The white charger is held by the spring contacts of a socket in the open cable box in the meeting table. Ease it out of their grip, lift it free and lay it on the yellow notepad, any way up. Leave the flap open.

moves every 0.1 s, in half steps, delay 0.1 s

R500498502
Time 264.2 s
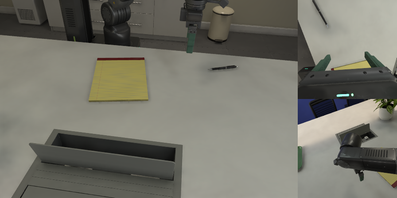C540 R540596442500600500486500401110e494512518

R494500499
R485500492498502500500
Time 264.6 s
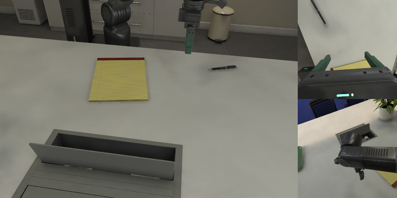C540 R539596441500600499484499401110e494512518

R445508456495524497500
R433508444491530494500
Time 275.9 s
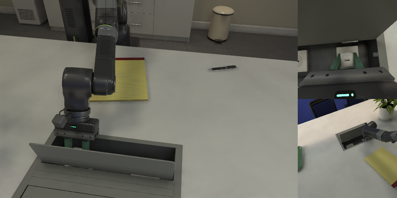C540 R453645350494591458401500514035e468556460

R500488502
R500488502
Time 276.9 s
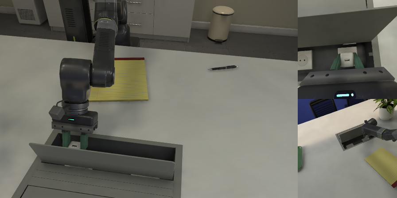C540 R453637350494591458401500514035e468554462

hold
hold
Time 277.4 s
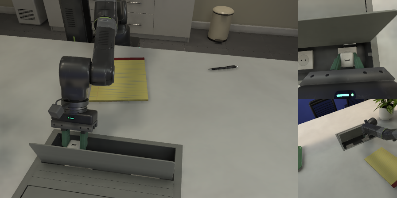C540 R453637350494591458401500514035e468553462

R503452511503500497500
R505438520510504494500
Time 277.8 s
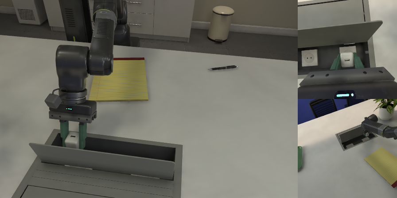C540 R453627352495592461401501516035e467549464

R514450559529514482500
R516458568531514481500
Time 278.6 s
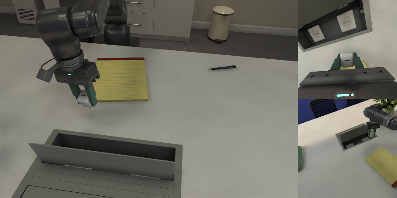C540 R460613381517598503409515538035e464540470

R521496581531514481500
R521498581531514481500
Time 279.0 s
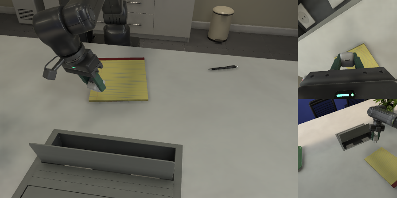C540 R465612398532592523416517551035e462536475

R521502581531514481500
R522504579531514481500
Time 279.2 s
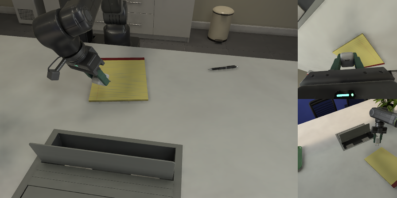C540 R467612407539586532420515558035e461534476

R520506577533514481500
R520508577533514481500
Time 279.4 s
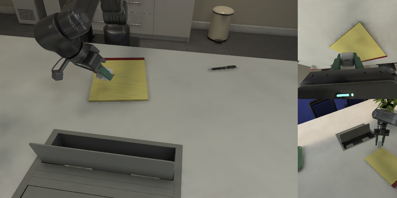C540 R469613415547579539424514564035e459532478

R520512577532514479500
R521518575531514481500
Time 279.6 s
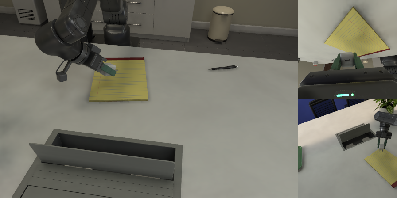C540 R471614424554570545428511569035e458531479

R518526568531514481500
R516534560531512483500
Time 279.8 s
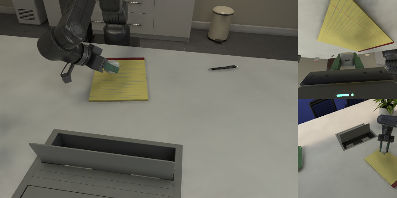C540 R474615432562561550433508574035e456530480

R512544544524510485500
R509550531517508490500
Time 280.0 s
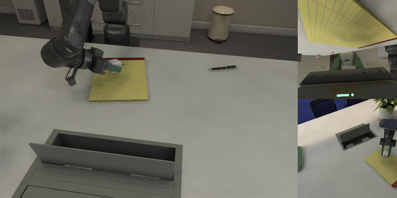C540 R475619438568550553437503577035e455532479

R506544518510504494500
R502536509
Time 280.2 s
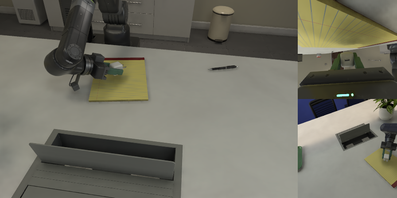C540 R476625441572543554439501580035e453535476

R501524502
R500514502
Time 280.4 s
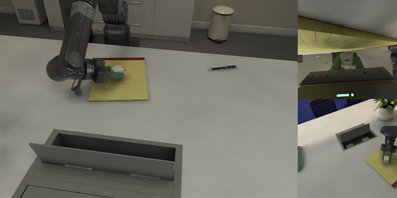C540 R476629442573542555440500580035e453537474

R500506502
hold
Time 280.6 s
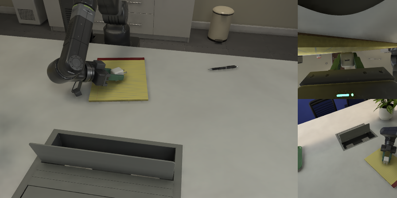C540 R476630442572542555440500580035e453538473

R502500500
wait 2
R501502502
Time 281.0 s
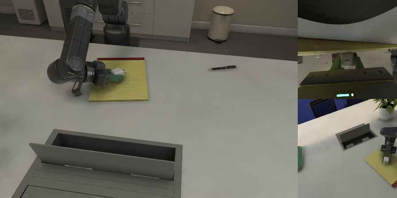C540 R476631442572542555440500580035e453538473

R501504502
R501506502
R501500502
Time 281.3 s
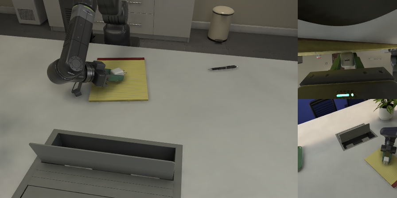C540 R476631442573541555440500580035e453538472

hold
hold
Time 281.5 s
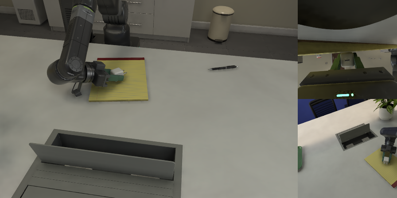C540 R476631442573541555440500580035e453539472

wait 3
R502500500500500500524
hold
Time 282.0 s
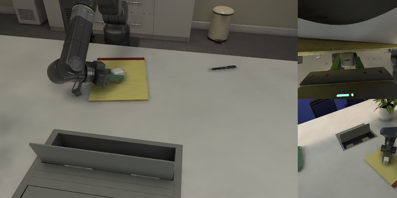C540 R476631442572542555440500580035e453538473

hold
hold
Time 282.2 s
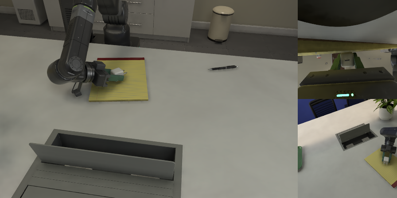C540 R476631442573541555440500580035e453538472

hold
hold
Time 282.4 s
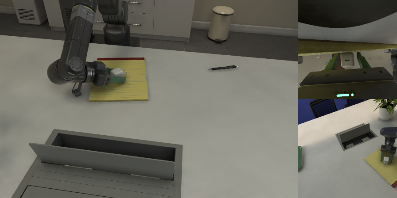C540 R476631442573542555440500580059e453539472

R500496502500500502540
R498488501500500502540
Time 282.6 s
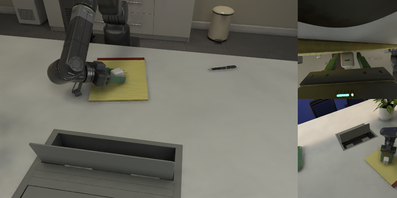C540 R476631442572542555440500580070e453538473

R496476499497500503529
R491462494492500508500
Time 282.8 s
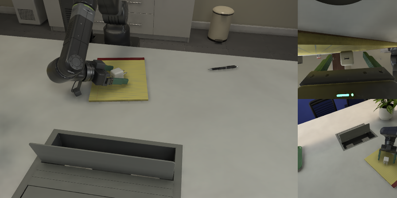C540 R476629442572543555440499580099e453538473

R488446491488500514500
R484432488485500519500
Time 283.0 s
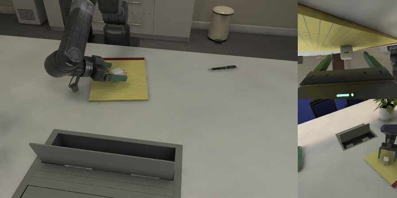C540 R475625441570547553440500580109e453535476

R482428487485500521500
R482436487487500518500
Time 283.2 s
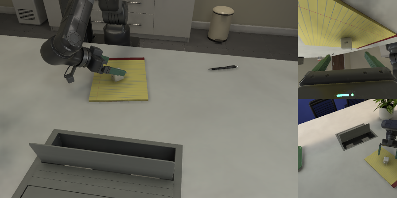C540 R473617440566556550440500580109e454529481

R486450490490500514500
R493466494494500509500
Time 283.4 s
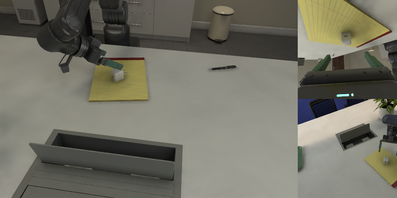C540 R471610438563562547440500580109e455525486

R498480500
R500492500
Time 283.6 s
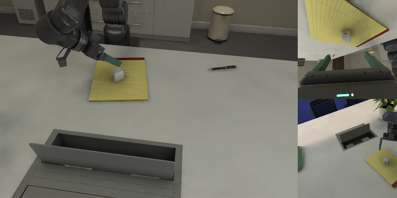C540 R470607438561564546440500580109e455523489

hold
hold
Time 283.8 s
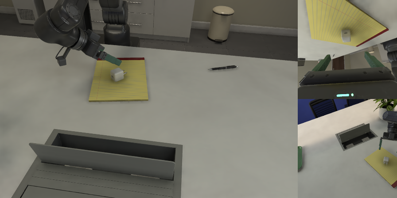C540 R470607437561564546440500580109e455522489

hold
hold
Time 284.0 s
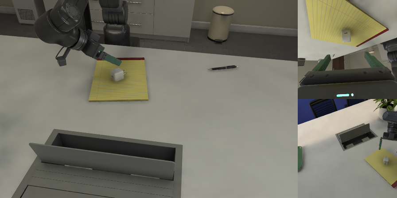C540 R470607437561564546440500580109e455522489

hold
hold
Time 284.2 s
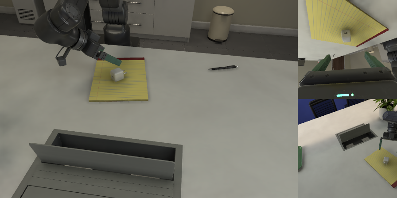C540 R470607437561564546440500580109e455522489

hold
hold
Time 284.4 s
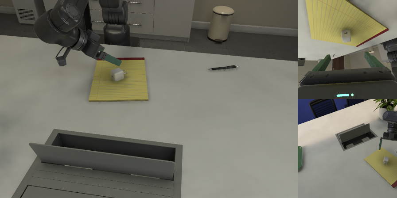C540 R470607437561564546440500580109e455522489

hold
hold
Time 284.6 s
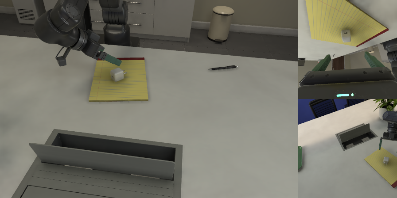C540 R470607437561564546440500580109e455522489

done
